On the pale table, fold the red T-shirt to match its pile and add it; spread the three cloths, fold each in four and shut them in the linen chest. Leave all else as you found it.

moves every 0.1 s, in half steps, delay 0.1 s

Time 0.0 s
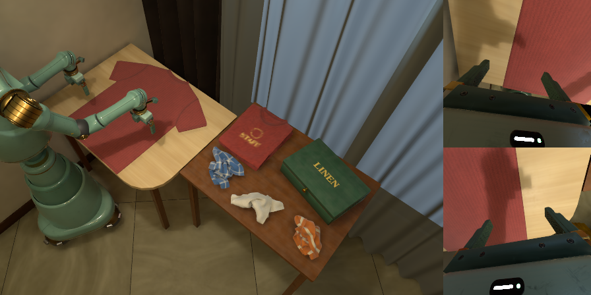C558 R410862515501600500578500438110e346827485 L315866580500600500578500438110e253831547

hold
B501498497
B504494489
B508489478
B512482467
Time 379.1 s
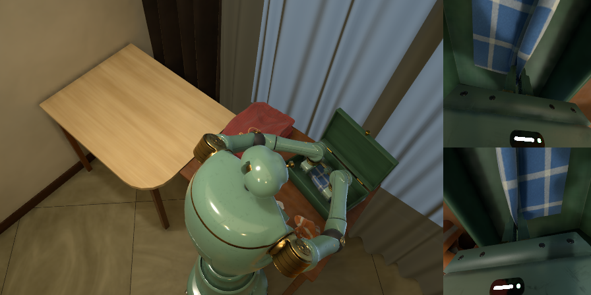C558 R635894429504600502584496555005e610836359 L615895466504600503416504445007e542830471

hold
hold
R500500500498500502500
hold
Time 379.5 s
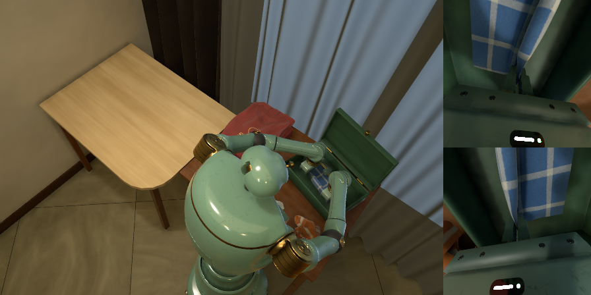C558 R634895429503600502584496555005e610836359 L615895466503600503416504445007e542830471

hold
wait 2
R498498498500500500509 L498500500
R498498498500500500510 L498500500498500500507
R496500498502500500507 L496498498
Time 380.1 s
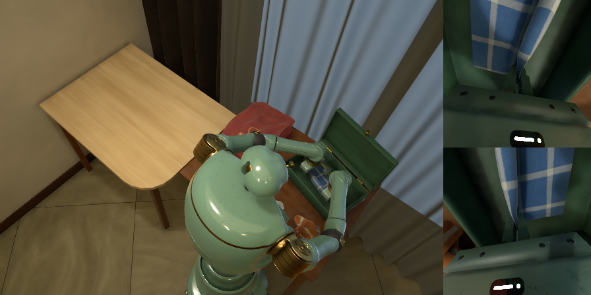C558 R634894429503600501584497555006e610836359 L615895466503600503416504445007e542830471

R492500496502500500503 L492498494498500500513
R490498492 L488498493
R488498493498500502500 L484498491500500502500
R486498491 L475498485
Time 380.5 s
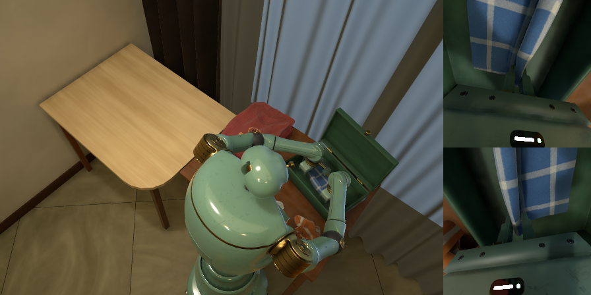C558 R633894428503600502584496555018e610838357 L614895465503600501416504445020e540831472

R481496489498500504500 L471496479498500502500
R488490491 L477488485498500502500
R494482496498500502503 L488478491
R498466498 L494464496498500502503
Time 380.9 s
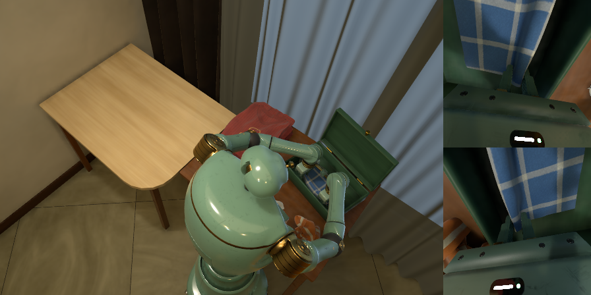C558 R630893426501600501584499555018e610838356 L608893462502600501416502445020e536833475

R500452500500500500504 L498450500500500500505
R502442500502500496500 L500440502502500496500
R504438498504500494504 L498440502504500494504
R506434498506500492500 L498436504506500494500
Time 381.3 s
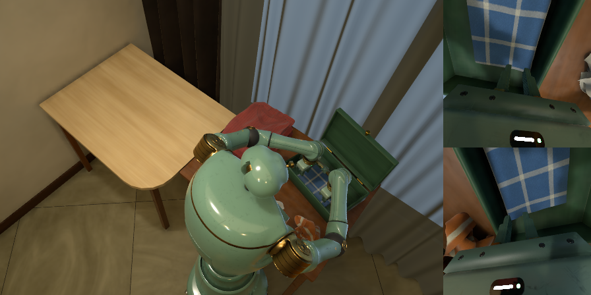C558 R630882426503600502584497555029e613836354 L608882462504600502416504445029e535829479

R506434500506500492500 L500434506506500494500
R506442500504500494500 L500442506504500496500
R504460498502500496500 L500460504502500498500
R504478498 L500478504
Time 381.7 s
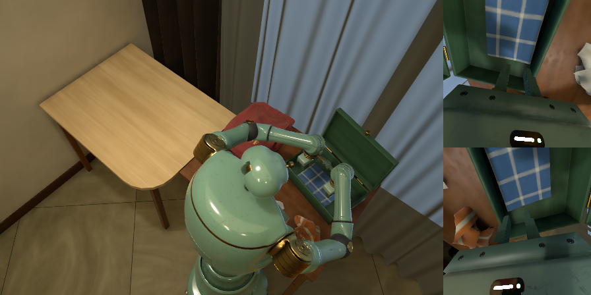C558 R631871426508600505583491555029e616833353 L608871463508600505417509446029e535825483

hold
hold
hold
hold
B493500506
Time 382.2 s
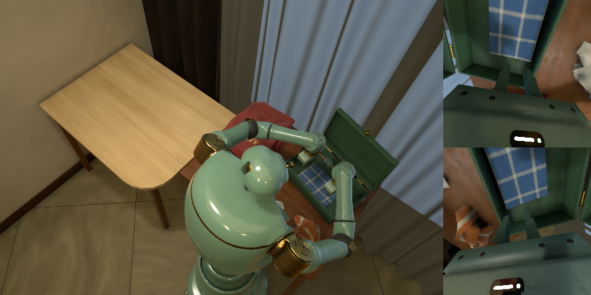C558 R632868425508599506583490555029e617832353 L608868463508600505417510446029e535824484

B481500516
R494496498502500498500 L494496496 B467499526
B455499535
B447498542
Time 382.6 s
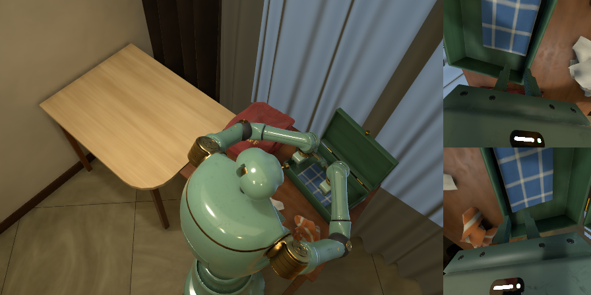C558 R623869427508599506581490558029e611832353 L598869463508600505419509442029e524823480

R498498498 B441498547
B438498550
B439497549
B442497546
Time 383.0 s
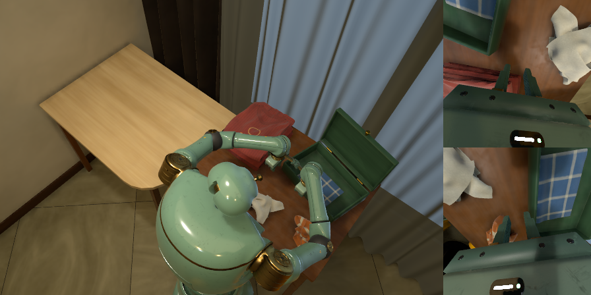C558 R595868426508599508572489568029e594832352 L565868459507600507428510432029e490824466

B451499539
B462499530
B474500521
B487500510
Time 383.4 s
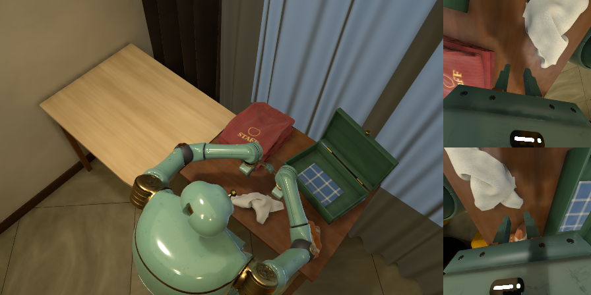C558 R571868422507599509563489577029e579832348 L537868451507599508436510423029e462824449

hold
hold
hold
hold
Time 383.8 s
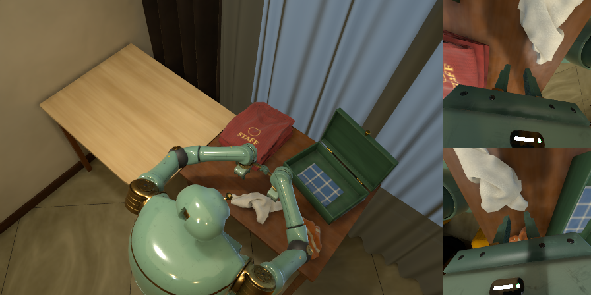C558 R568868421507599509562489578029e576832347 L533868450506600508438510422029e458824446

R500498498500506500500
R504500500500514502500
R506502500500524502500
R506504500500532502500
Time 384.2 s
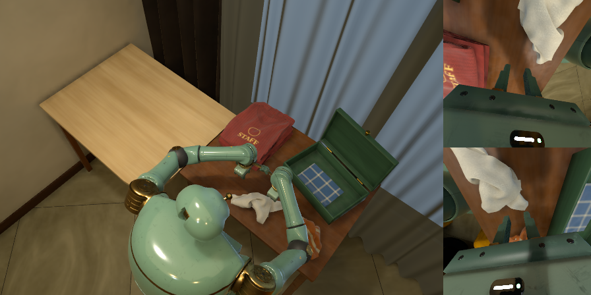C558 R568868421506599508568490573029e576832348 L533868450506600508438510422029e458824447

R508508500500536504500
R508510502500536504500
R508512500500536504500
R508512500500536504500
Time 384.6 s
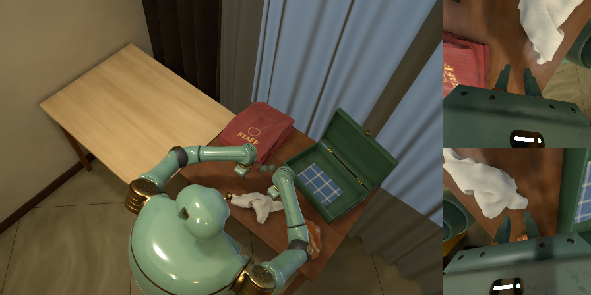C558 R570870422506600507585491552029e576832348 L533868450506600508438510422029e458824447

R510514500500536502500
R510518500500536502500
R508520500500536504500
R510520500500534504500
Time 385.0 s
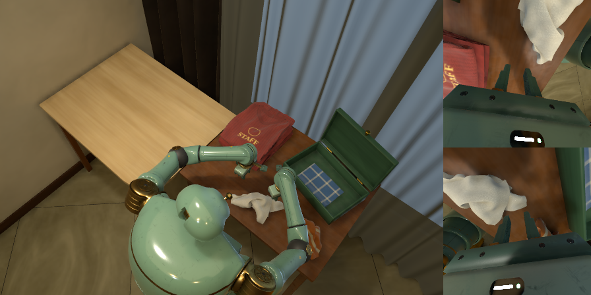C558 R572873422505600505595493530029e576832348 L533868450506600508438510422029e458824447

R510522500500536504500
R510524500500536504500
R510524500500534502500e488512499
R510528500500534502500
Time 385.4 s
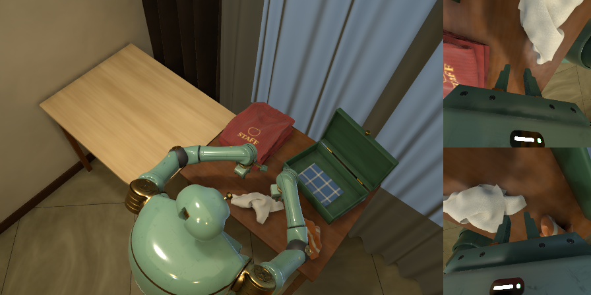C558 R574879422503600504600497501029e574834348 L533868450506600508438510422029e458823447

R510538498498536504500
R512546497496536504500
R512550497496536502500
R508548500498532502500
